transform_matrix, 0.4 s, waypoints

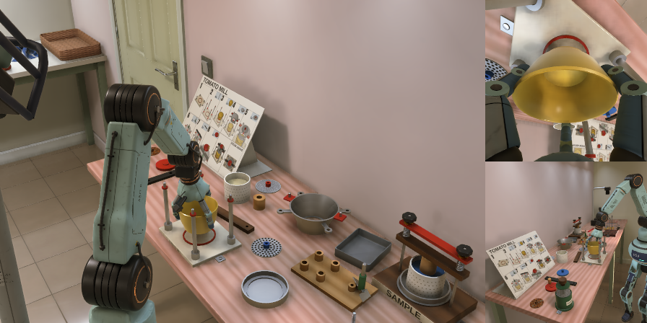R 449 -186 101, 23 -13 -96, 86 49 14, 111, tips 0 -67 147, 56 32 147, -51 29 147. Base. Camera -914 -175 1043, 87 -9 -49, -11 -99 0
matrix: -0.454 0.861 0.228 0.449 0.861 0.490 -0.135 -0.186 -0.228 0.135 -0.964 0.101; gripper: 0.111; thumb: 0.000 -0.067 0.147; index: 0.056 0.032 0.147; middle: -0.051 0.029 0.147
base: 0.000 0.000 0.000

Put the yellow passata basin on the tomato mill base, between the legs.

matrix: -0.454 0.861 0.228 0.449 0.861 0.490 -0.135 -0.186 -0.228 0.135 -0.964 0.072; gripper: 0.096; thumb: 0.000 -0.052 0.149; index: 0.034 0.018 0.147; middle: -0.033 0.018 0.147
